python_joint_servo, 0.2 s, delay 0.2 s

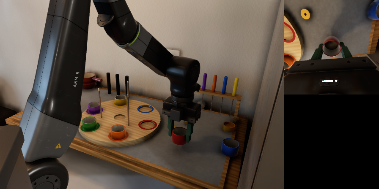R joints 58 31 96 0 53 -10, 237 -409 75, 0 0 -100, -74 -67 0, 52. Torso joints 462. Base. Camera -337 -146 511, 88 -21 -42, -23 -97 -1
arm.servo_j([1.013, 0.548, 1.670, -0.005, 0.920, -0.176])
arm.gripper.move(0.052)
torso.move(0.462)
base.move(0.000, 0.000, 0.000)

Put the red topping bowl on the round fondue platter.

arm.servo_j([0.790, 0.545, 1.636, 0.000, 0.956, 0.133])
arm.gripper.move(0.048)
